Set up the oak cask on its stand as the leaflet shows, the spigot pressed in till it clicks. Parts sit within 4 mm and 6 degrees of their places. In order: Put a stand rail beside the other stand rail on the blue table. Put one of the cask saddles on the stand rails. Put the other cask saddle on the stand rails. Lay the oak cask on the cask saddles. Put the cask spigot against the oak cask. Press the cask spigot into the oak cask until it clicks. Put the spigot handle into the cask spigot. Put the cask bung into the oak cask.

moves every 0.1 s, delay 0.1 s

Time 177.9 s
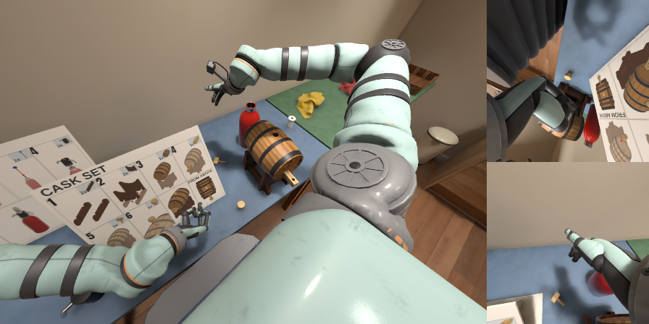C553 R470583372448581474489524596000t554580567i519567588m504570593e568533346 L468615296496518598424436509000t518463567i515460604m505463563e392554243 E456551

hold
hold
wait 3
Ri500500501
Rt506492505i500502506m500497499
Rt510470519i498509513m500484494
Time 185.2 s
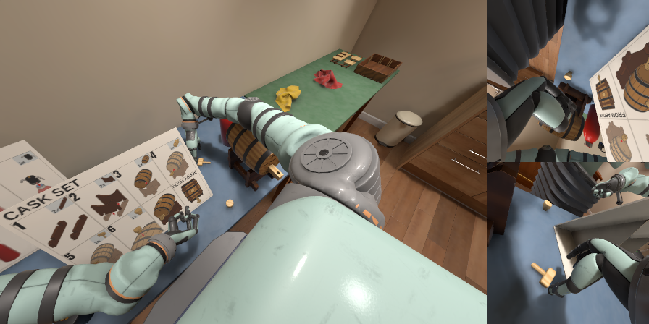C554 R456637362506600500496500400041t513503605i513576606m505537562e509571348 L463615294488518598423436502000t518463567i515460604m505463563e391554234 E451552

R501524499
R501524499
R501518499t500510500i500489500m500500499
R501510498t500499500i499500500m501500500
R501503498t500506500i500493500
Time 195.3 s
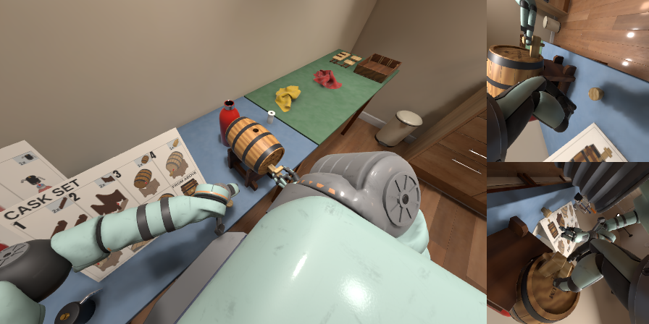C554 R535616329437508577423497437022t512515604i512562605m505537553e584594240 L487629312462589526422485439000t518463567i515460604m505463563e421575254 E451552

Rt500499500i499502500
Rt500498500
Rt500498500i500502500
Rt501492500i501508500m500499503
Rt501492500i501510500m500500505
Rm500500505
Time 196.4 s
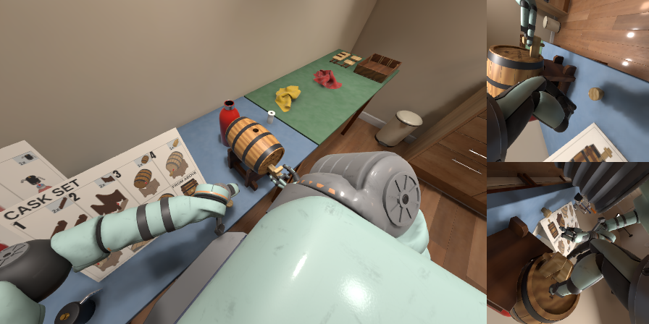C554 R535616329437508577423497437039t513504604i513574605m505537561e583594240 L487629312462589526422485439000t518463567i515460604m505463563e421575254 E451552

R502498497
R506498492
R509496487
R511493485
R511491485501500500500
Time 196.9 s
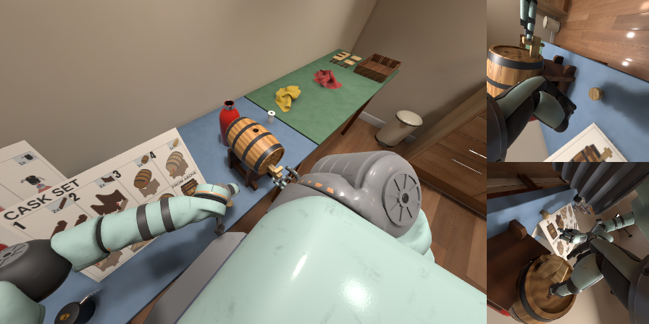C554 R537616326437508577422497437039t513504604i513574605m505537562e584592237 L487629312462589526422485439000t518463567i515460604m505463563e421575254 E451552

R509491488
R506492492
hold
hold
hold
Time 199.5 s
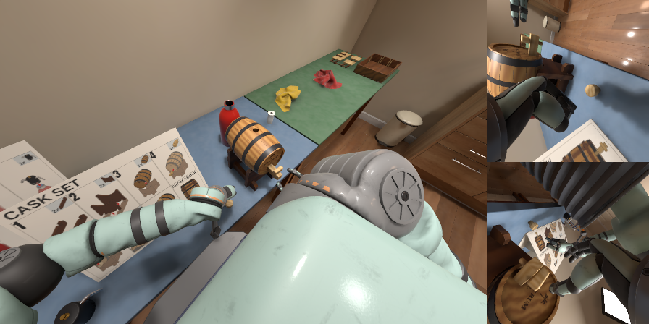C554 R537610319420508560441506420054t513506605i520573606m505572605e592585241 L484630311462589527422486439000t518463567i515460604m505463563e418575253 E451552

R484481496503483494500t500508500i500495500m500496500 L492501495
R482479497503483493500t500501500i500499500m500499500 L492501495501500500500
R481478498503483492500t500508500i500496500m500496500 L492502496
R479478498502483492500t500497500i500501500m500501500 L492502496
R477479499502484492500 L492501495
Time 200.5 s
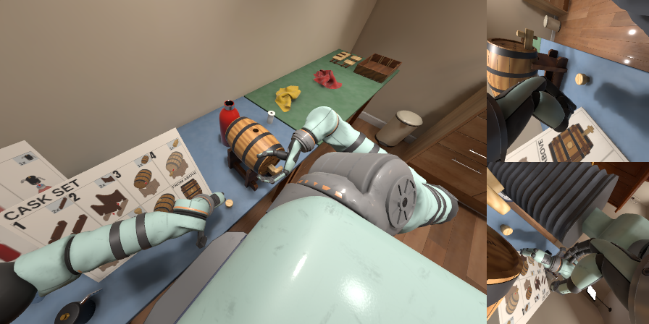C554 R514590317407536505505524403050t513508605i520571605m505571605e605580286 L476633306463588529422487438000t518463567i515460604m505463563e411577246 E451552

R476485500504486489500 L491502495
R477487500504486489500 L492501494
R478489500504486489500 L492501494501500500500
R479492499505486489500 L492501494
R480495498505486489500 L492501494
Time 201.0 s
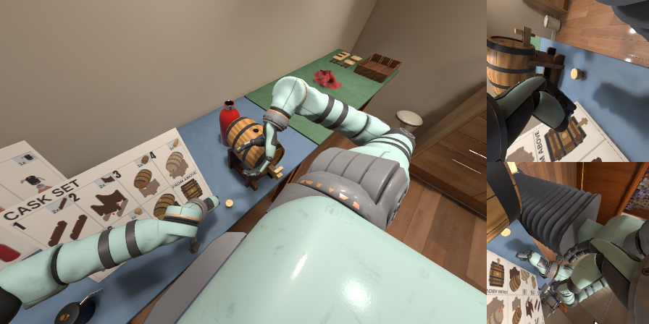C554 R501584317419556484536527411050t513508605i520571605m505571605e595570321 L472635304463588530422488438000t518463567i515460604m505463563e407577242 E451552

R482497498506486490500 L492501494501500501500
R484500498507487490500e467470534 L492502495
R486503497507487489500e464478530 L492502495
R487506497507487489500 L492501494501500500500
R489508497508487490500 L492501494
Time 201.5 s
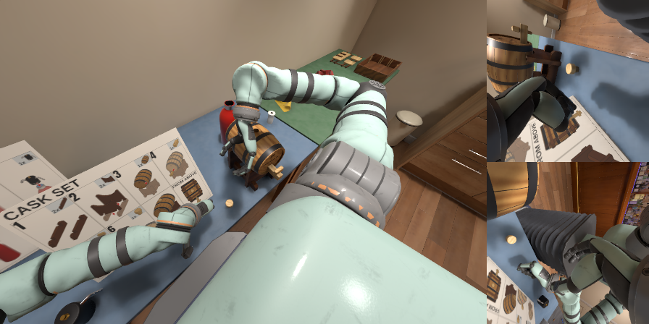C554 R493586316439574473563526427050t513508605i520571605m505571605e577554343 L467636302462587531422488438000t518463567i515460604m505463563e404578239 E451552

R491511496508486491500 L492501495
R493514495509486491500 L492501495
R495517495509486491500 L492501494501500500500
R496520495509486491500 L492501494
R497522495509486491500 L492501494501500500500
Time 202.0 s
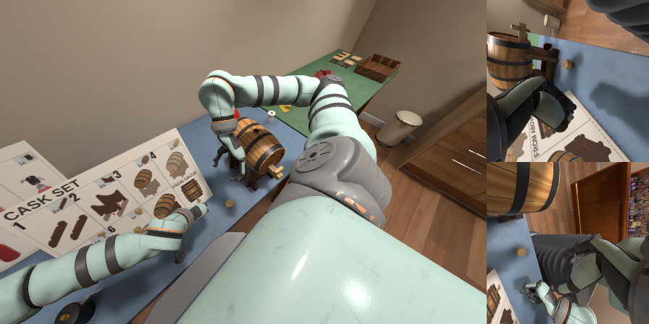C554 R490595314461588472584522451050t513508605i520571605m505571605e557556352 L463638299462587532422489438000t518463567i515460604m505463563e401578234 E451552

R499523495510486492500 L492501495
R500525495510486493500 L492502495
R501526495509485494500 L492502494501500500500
R502527495509485494500 L493501494
R502527495510485494500 L492501495
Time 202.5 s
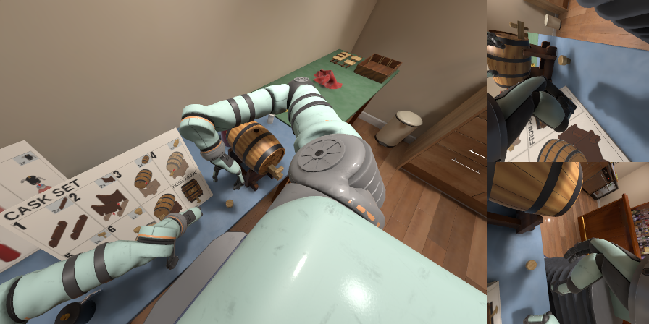C554 R490610313481596480597515479050t513508605i520571605m505571605e540559355 L458639297462586534422490438000t518463567i515460604m505463563e398579230 E451552

R502527495510485495500 L492501495
R503526496509485495500 L492501495501500500500
R503524496509484496500 L493501495e495498495
R503522496508484496500 L493501495e496498496
R502519497507486497500 L493501495501499501500e496499494
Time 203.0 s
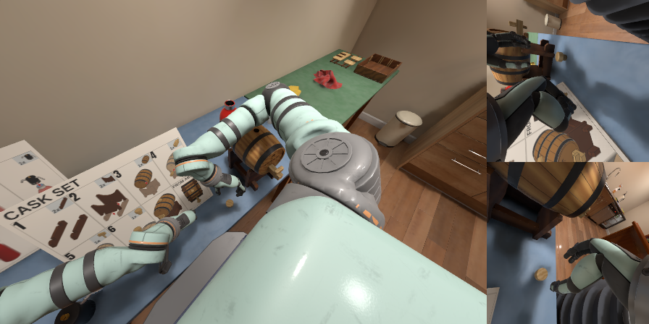C554 R492625312495600493599506511050t513508605i520571605m505571605e525563354 L454640295462586534422491438000t518463567i515460604m505463563e395578226 E451552

R501514498507488498500 L495500496e497499495
R501510498506489498500e478496496 L496500496
R501506498503492498500e483496497 L497500497
Re493498499
L500499499
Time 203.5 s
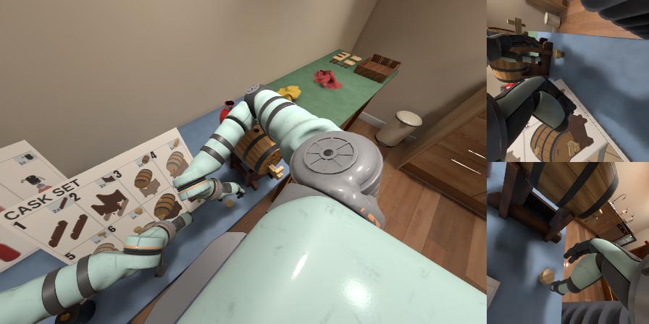C554 R493632312500600502595500530050t513508605i520571605m505571605e514563352 L452641293461585535423491437000t518463567i515460604m505463563e394577224 E451552

R501499499
R501499499
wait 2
L501499499
hold
L501498499
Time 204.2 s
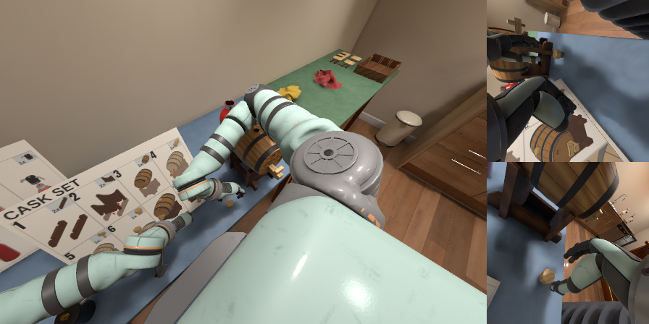C554 R493632311500600502595500530050t513508605i520571605m505571605e513563352 L452641293461585535423490437000t518463567i515460604m505463563e394578224 E451552

hold
hold
R501510499t500502500i500498500m500498500
R501521499t500503500i500499500m500499500
R500524499501500501500t500509500i500496500m500496500
R500523499t500501500i500499500m500499500e495509495
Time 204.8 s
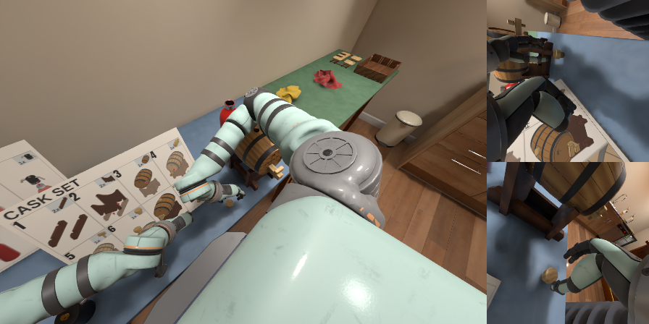C554 R493637312500600502595499530048t513509605i520570605m505570605e513566351 L452641293461585535423490437000t518463567i515460604m505463563e394578224 E451552

R501518499t500507499i500495499m500495499e495506496
R501511499t500498500i500499500m501500500
R501505499
Ri500502500
Rt500498500i500501500m500501500
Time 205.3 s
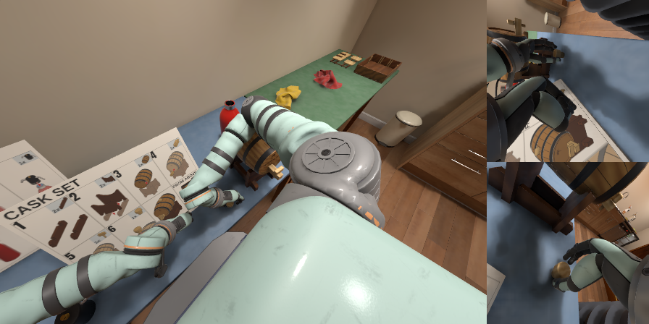C554 R493646312499600503595500530041t513513605i520567605m506567605e512570350 L452641293461585535423490437000t518463567i515460604m505463563e394578224 E451552

hold
Rt500503500i500497500m500497500
Rt500505500i500495500m500495500
Rt500505500
Rt500505500i500495500m500495500
Rt500505500i500495500m500495500
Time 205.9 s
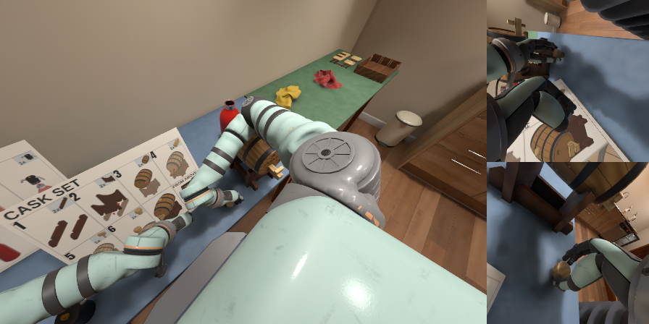C554 R493646312499600503595500530035t513516605i520563605m506563605e512570350 L452641293461585535423490437000t518463567i515460604m505463563e394578224 E451552

Rt500505500i500495500m500495500
Rt500505500i500495500m500495500
Rt500505500i500495500m500495500
Rt500500499i500499500m500495500
Rt501514496i499494498m499495498
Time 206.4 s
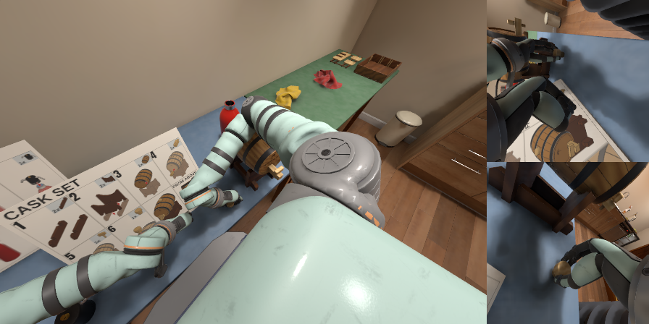C554 R493646312499600503595500530024t513520605i520557606m506557605e512570350 L452641293461585535423490437000t518463567i515460604m505463563e394578224 E451552

Rt503528490i498488496m499489495
R500499499t503530489i498487496m499489495
Rt502526491i499488497
Ri499487496
Rt502526490m500488495
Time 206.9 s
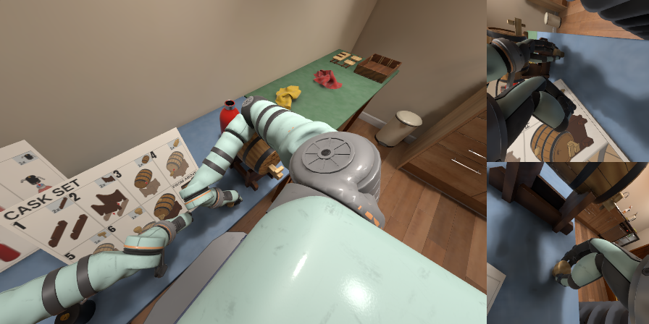C554 R493646312499600503595500530021t513523604i520557605m505556605e512570350 L452641293461585535423490437000t518463567i515460604m505463563e394578224 E451552

Ri498486496
Rt503527489m500487494
R500497499t503528488i498485495
R500487499m500486494
R500475500t503529488
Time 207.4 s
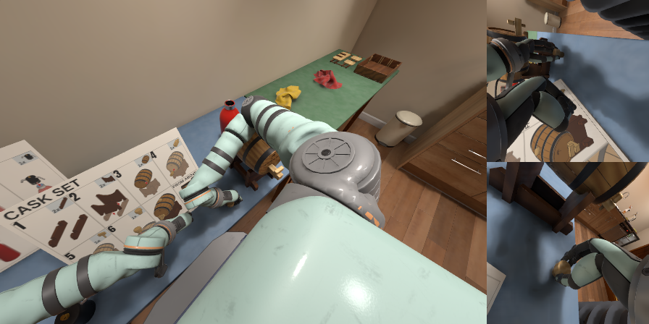C554 R493645311499600503595500530021t513523604i521557605m505557605e512570350 L452641293461585535423490437000t518463567i515460604m505463563e394578224 E451552

R500466502500502501500i497484494m499485493
R500462506499504503500t504532485i496483494m499483492
R500458514499505504500t505534484i496482494
R501454522500506503500 L501499499
R503454526500506502500i497482493
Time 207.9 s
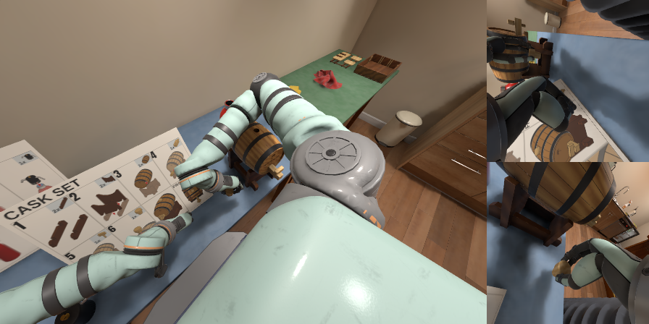C554 R492625316494600502597505525021t512523604i520556605m506557605e517557354 L452641293461585535423491437000t518463567i515460604m505463563e394578224 E451552

R506455528500505501500
R509456529500504501500
R511457529500504501500
R514459530500504500500
R517461531501504499500
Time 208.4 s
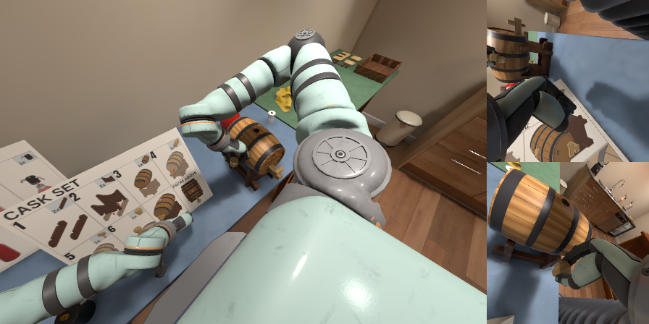C554 R497602333491600502598508516021t512523604i519557605m506557605e536535356 L452641293461585535423490437000t518463567i515460604m505463563e394578224 E451552

R520464532501505498500
R523467532501505498500
R526472532501505497500
R527479529501505496500
R521490521500505495500
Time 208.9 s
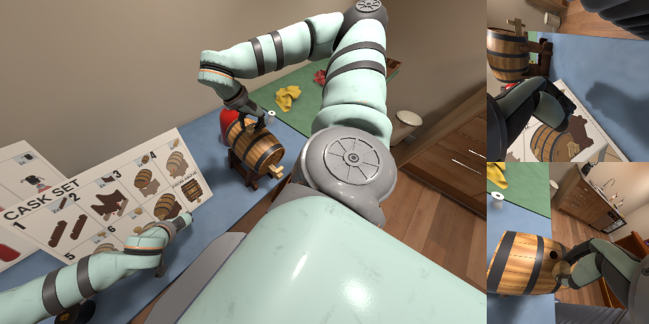C554 R509584351494600503600505507021t512523604i519557605m506557605e556521350 L452641293461585535423490437000t518463567i515460604m505463563e394578224 E451552

R514501512500504494500
R506503506501502496500
R501500501
hold
hold
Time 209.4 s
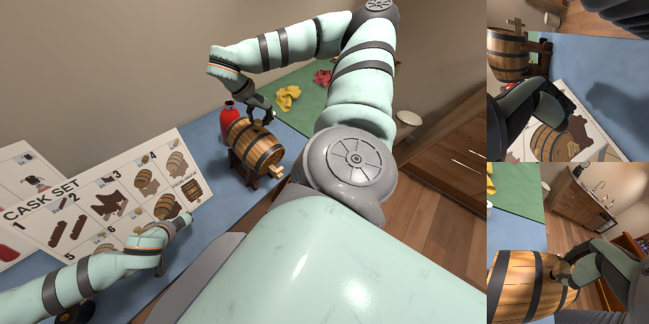C554 R514584356500600503600500502021t512523604i519556605m506557605e560520348 L452641293461585535423490437000t518463567i515460604m505463563e394578223 E451552

hold
hold
R499499499500501499500
R499500498499501499500
R499501498499500499500
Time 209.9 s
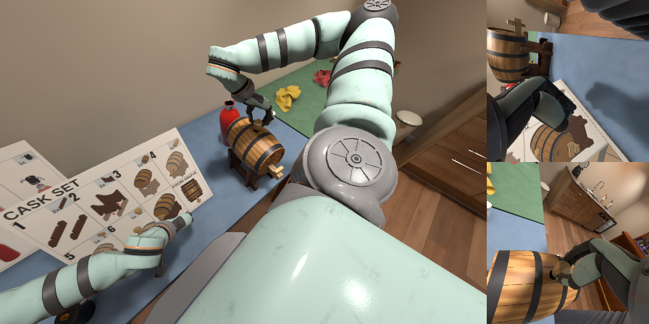C554 R514584356501600503600499501021t512523604i519556605m506557605e559520348 L452641293461585535423490437000t518463567i515460604m505463563e393578224 E451552

R499500498499500499500
R499499498
hold
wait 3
R501498498
R501498497
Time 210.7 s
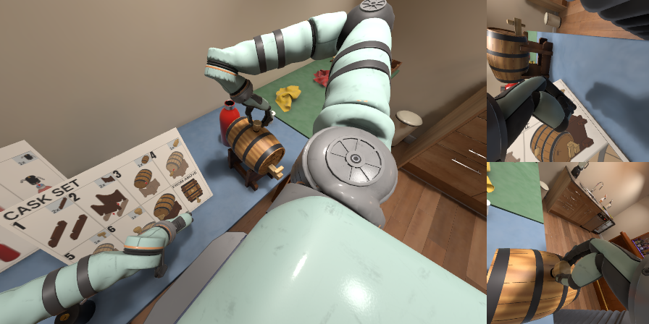C554 R514585356502600501600498501021t512523604i519556605m506557605e558521349 L452641293461585535423490437000t518463567i515460604m505463563e394578224 E451552

Rt506534483m498482491
hold
hold
R499499499500500499500
R499500499t503533485i499480493
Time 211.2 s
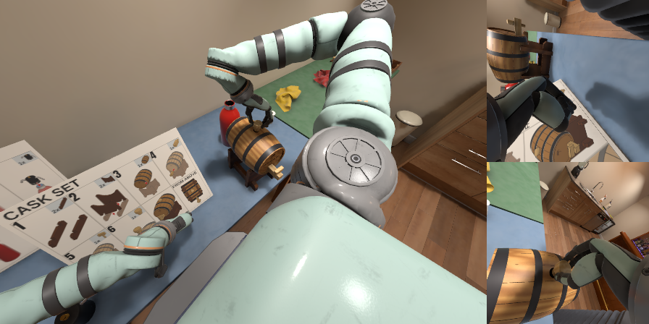C554 R514585355502600501600498501020t515524604i518558605m502556605e558521349 L452641293461585535423490437000t518463567i515460604m505463563e394578224 E451552

R499501499
R500501499t501532485
R500501498t500533485m502485493
R500502498
R500501499500499500500
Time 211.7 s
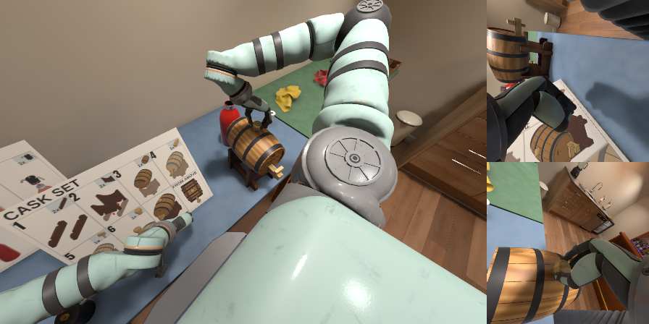C554 R514586355503600501600497501020t516524604i519558605m503555604e557521349 L452641293461585535423490437000t518463567i515460604m505463563e394578224 E451552

hold
Rt499533485
hold
hold
hold
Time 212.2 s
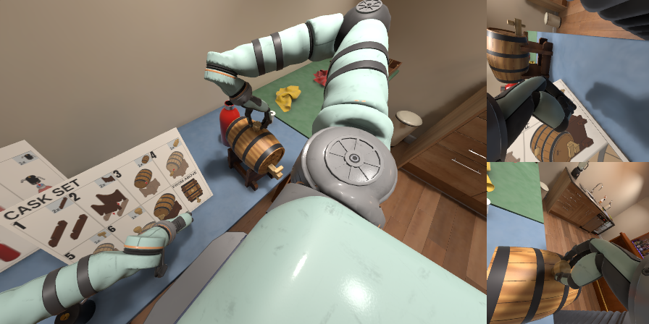C554 R514587356503600501600497502020t514524604i519557605m503555605e557521349 L452641293461585535423490437000t518463567i515460604m505463563e394578224 E451552

Rt500530487i498482494m501485493
R500499498t499514496i499492498m501493498
Rt501500500i500501500m500501500
R500498499t500499500
R501493499t500499500i500502500m500502500
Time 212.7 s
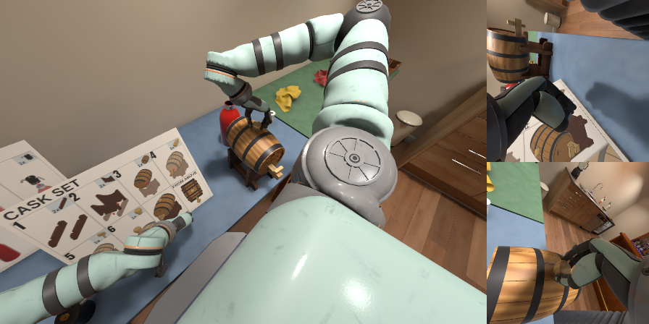C554 R514587356503600501600497502023t514522605i520558605m503556605e557521349 L452641293461585535423490437000t518463567i515460604m505463563e394578224 E451552

R501487498t500499500i500502500m500502500
R502485498500500502500t500497500i500504500m500504500
R503486500500500503500t500490499i500509500m500510500
R502490499t499491500i500507500m501508500
R501496499i500503500m502505500
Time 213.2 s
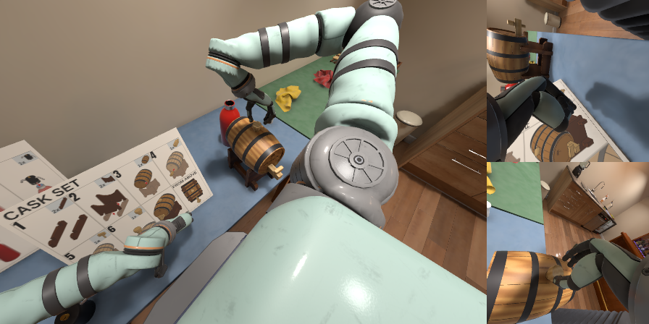C554 R514581356500600501600500502036t514516604i520565605m503563605e560519347 L452641293461585535423490437000t518463567i515460604m505463563e394578224 E451552

R500499499500500500500t499498500
hold
R500498498t500505500i500497500m501498500
Rt500510500i500492500m500492500
Rt500512500i500488500m500488500
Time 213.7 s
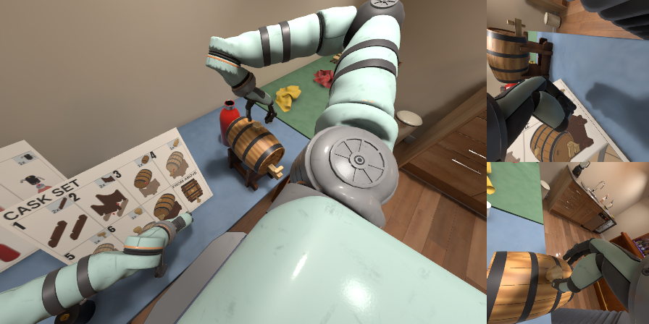C554 R515581356500600501600500502038t513514604i520565605m505565605e560519347 L452641293461585535423490437000t518463567i515460604m505463563e394578224 E451552

Rt500511500i500488500m500488500
Rt500508500i500491500m500492500
Rt500508498i500495499m500496499
Rt500499500i500497500m500498500
Rt500502500i500498500m500497500
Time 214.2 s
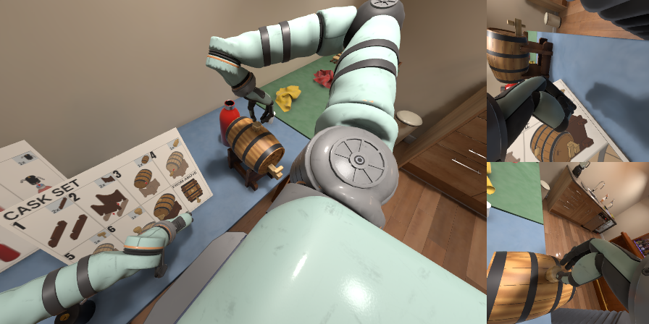C554 R515581356500600501600500502010t513528604i520551605m505552605e560519347 L452641293461585535423490437000t518463567i515460604m505463563e394578224 E451552

Rt501510497i499494498m500495498
Rt500500501i500499500m500499501
Rt500502499i500498499m500499499
Rt501511496i499493498m500494498
Rt500502500i500499500m500499500
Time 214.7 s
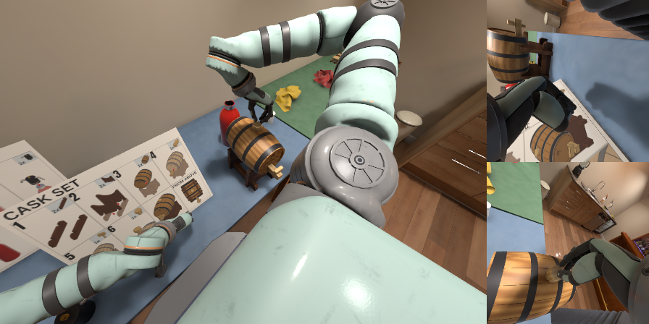C554 R515581356500600501600500502004t513531603i519547605m505549604e560519347 L452641293461585535423490437000t518463567i515460604m505463563e394578224 E451552

Rt501510497i499496499m500495499
Rt499493503i501504502m500504502
Ri501504501
hold
R500499499
R499503499
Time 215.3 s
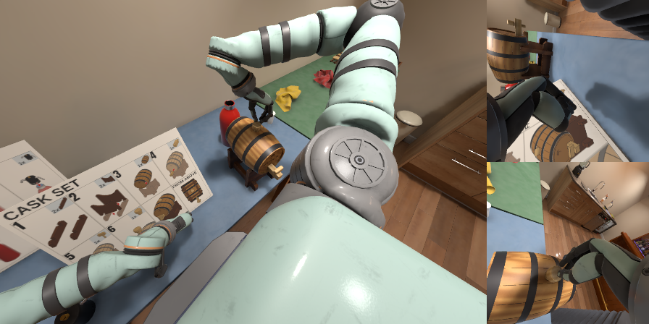C554 R515581356500600501600500502005t513531604i520549605m505549605e560519347 L452641293461585535423490437000t518463567i515460604m505463563e394578224 E451552

R498508499
R499508499
R500506499
R501507499
R500508499
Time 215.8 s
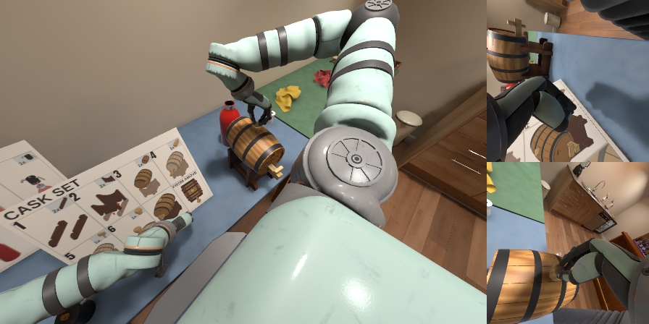C554 R514584356500600501600500502007t513530605i520549605m505549605e559520348 L452641293461585535423490437000t518463567i515460604m505463563e394578224 E451552

R500509499t500500499
R501509499i500499500
R501509499
R500510499
hold
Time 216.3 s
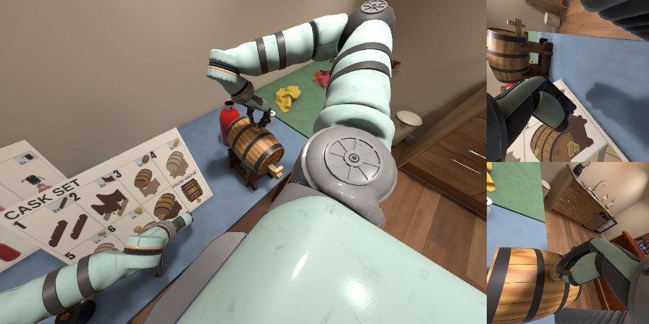C553 R514586357500600501600500501007t513530604i520550605m505549605e558521349 L451641294461585535423491437000t518463567i515460604m505463563e394578224 E451552

R500500501500500500500t501507498i499495499m500497499
Rt501514495i498492497m499493497
Rt502518493i498490496m499492496
hold
Rm500496498
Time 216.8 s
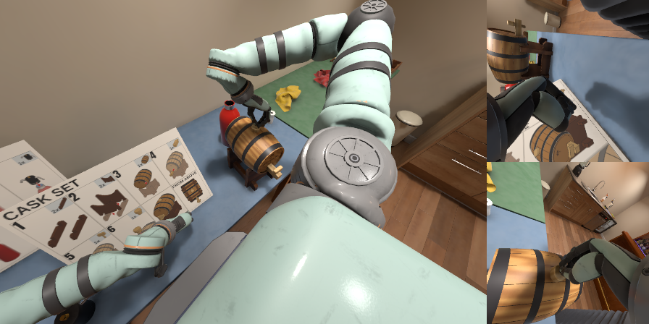C554 R514586356501600501600499501000t514540601i520547604m505544603e558521348 L451641293461585535423490437000t518463567i515460604m505463563e393578224 E451552

Rt499487504i500504501m501507503
R499492498t499481504i500511501m501513503
R500483499t499477504i501518501m501518503
R509479504498500502500t499478502i500519501m500519501
R519480511495500505500t500479501i500518500m500519500
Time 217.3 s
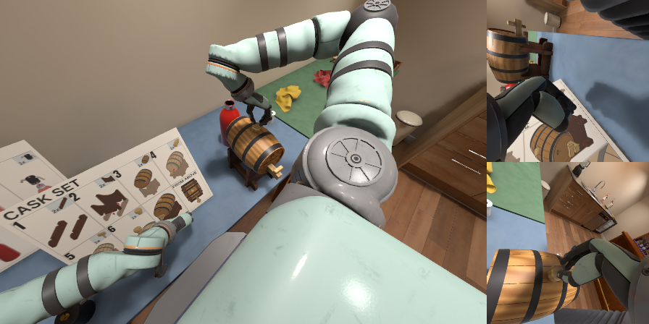C554 R514583356500600501600500502016t513526604i520556605m505555605e559520348 L452641293461585535423490437000t518463567i515460604m505463563e394578224 E451552

R529484517493500508500t500480500i499517500m500518500
R536489522491500510500t500484500i500513500m500515500
R538492524490500510500m500509500
R537494524491500510500
R530495520493500508500
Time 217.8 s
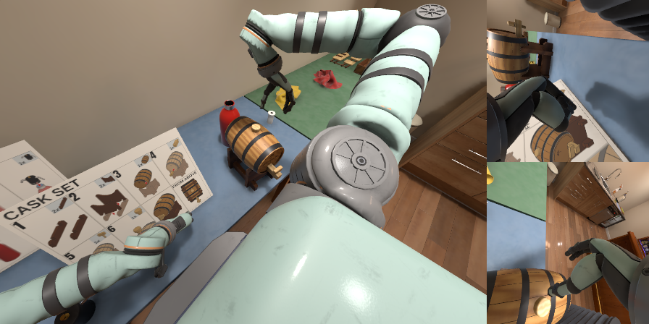C554 R529576367485598486599516500067t513499605i520579606m505580606e576521338 L452641293461585535423490437000t518463567i515460604m505463563e393578224 E451552

R522495514495500506500
R512496507497500503500
hold
R501498499
hold
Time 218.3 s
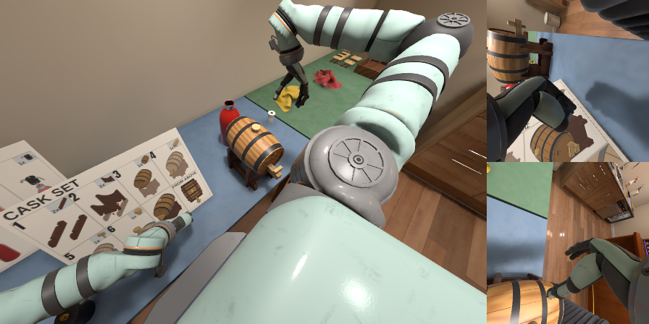C554 R539575373475594478597525498070t513498605i520580606m506581606e582522334 L451641293461585535423490437000t518463567i515460604m505463563e393578224 E451552

hold
Rt507504501i500504499m500501500
Rt532523498i501514495m500509499
Rt548546486i502529486m499524497
Rt541565470i501530483m498541485
Rt509569460i501525482m498538482
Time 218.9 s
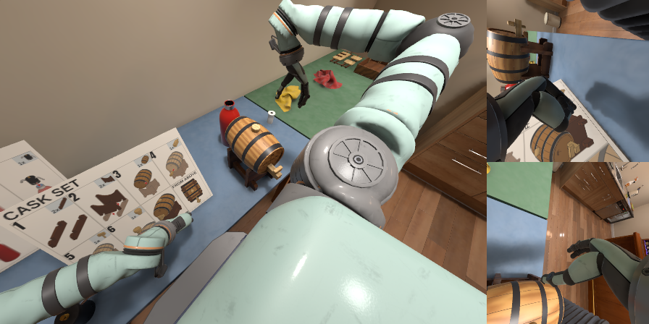C554 R539575373475594478597525498064t542515604i521594601m505590605e582522333 L451641293461585535423490437000t518463567i515460604m505463563e393578224 E451552

Rt487551468i501514488m499524484
Rt489524484i501508492
Rt494508495i500499500m500500499
Rt498501501i498482510m500488508
Rt500499501i497462511m500467514
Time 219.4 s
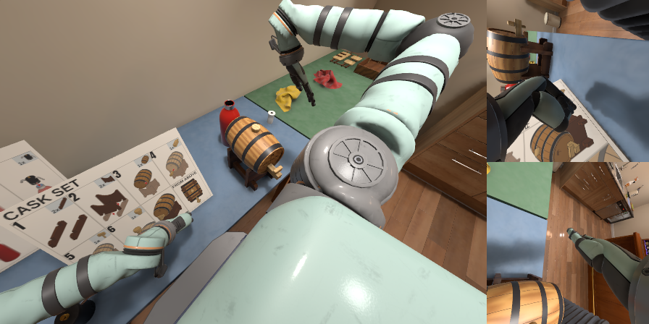C554 R539575373475594478597525498027t553583564i523619583m504627587e582522334 L451641293461585535423490437000t518463567i515460604m505463563e393578224 E451552

Rt503496502i498458505m500452507
Rt503497502i499468497m500459499
Rt502498501
Rt500499501i499493496m500490495
hold
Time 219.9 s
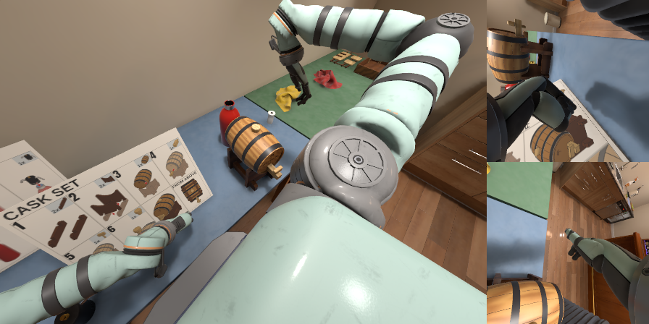C554 R539575373475594478597525498000t555580567i520571591m504575596e582522334 L451641293461585535423490437000t518463567i515460604m505463563e393578224 E451552

hold
R498499498500497500500
R494501499500492501500
R490502499500488501500
R487503498500485501500
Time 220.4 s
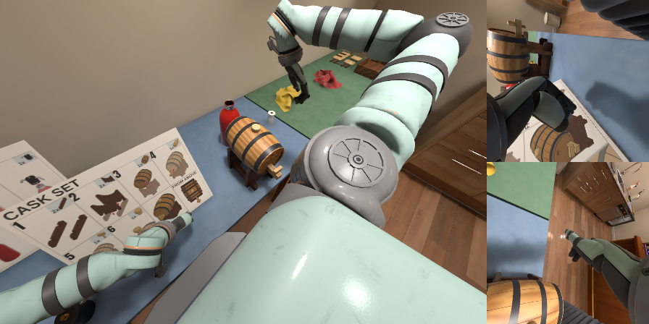C554 R538575373476594476597526504000t554580567i519568588m504571593e581521334 L451641293461585535423490437000t518463567i515460604m505463563e393578224 E451552

R485504498500483501500
R483505499500482501500
R482506499500482500500
R481506499500482500500
R480506498501482501500
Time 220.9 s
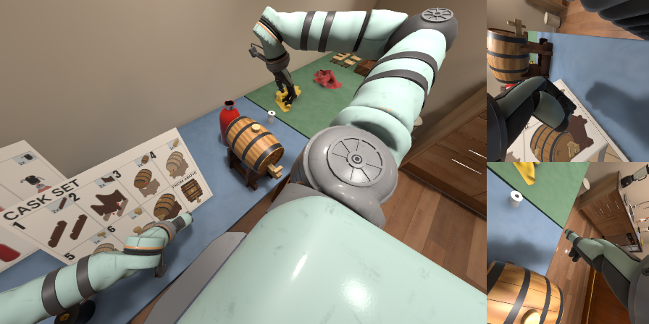C554 R530579373484594469590526534000t554580567i519568588m504571593e577521338 L451641293461585535423490437000t518463567i515460604m505463563e393578224 E451552

R480506498501482501500
R481505498501482500500
R481505498501482500500
R481506498502482500500
R481506498502482500500
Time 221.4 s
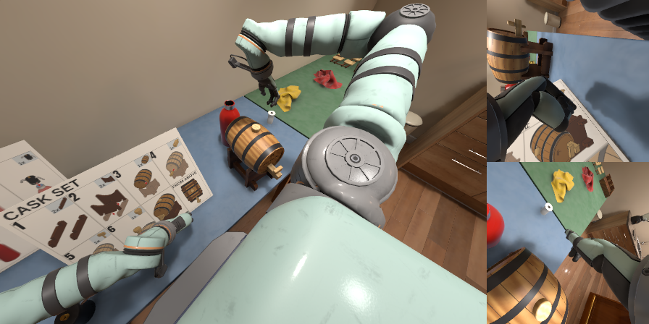C554 R519583373495594467573526563000t554580567i519568588m504571593e571521342 L452641293461585535423490437000t518463567i515460604m505463563e393578224 E451552

R482505498502482500500e488497506
R483505498502482500500
R484504497502482500500
R486504497503482501500
R487504498503482501500
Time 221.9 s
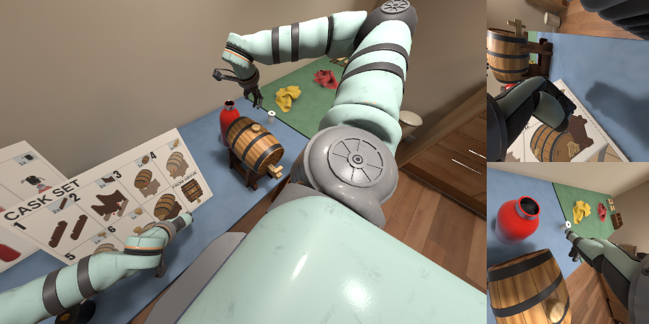C554 R510587373508595470547523585000t554580567i519568588m504571593e565520345 L452641293461585535423490437000t518463567i515460604m505463563e394578224 E451552

R488504498503483500500
R489503497503482500500
R490503497504482501500
R492502497504483502500
R494501497503483501500
